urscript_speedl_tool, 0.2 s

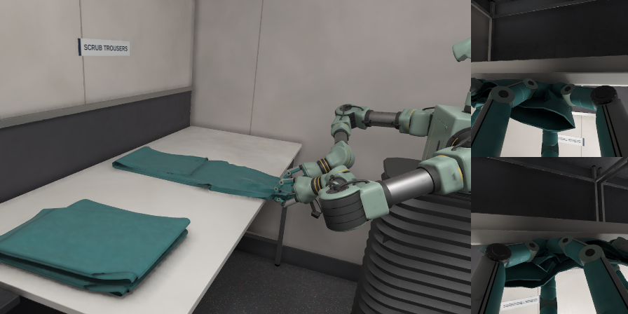R 223 488 1202, -84 54 -1, -26 -43 -86, 4, tips 0 -13 145, 8 1 145, -9 3 146. L 188 487 1101, -70 51 50, -28 45 -85, 4, tips 0 12 143, 9 -2 141, -8 -4 142. Base. Camera 1299, 3 31 95, 100 -8 0

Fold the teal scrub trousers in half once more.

speedl(in_tool([-0.012, 0.018, -0.053, 0.07, 0.20, 0.08]), a=5) # right
rq_move(185) # right
set_thumb([0.000, 0.000, 0.000]) # right
set_index([0.000, 0.000, 0.000]) # right
set_middle([0.000, 0.000, 0.000]) # right
speedl(in_tool([-0.014, -0.020, -0.051, -0.08, 0.18, -0.05]), a=5) # left
rq_move(216) # left
set_thumb([0.000, 0.000, 0.000]) # left
set_index([0.000, 0.000, 0.000]) # left
set_middle([0.000, 0.000, 0.000]) # left
set_base([0.000, 0.000, 0.00])
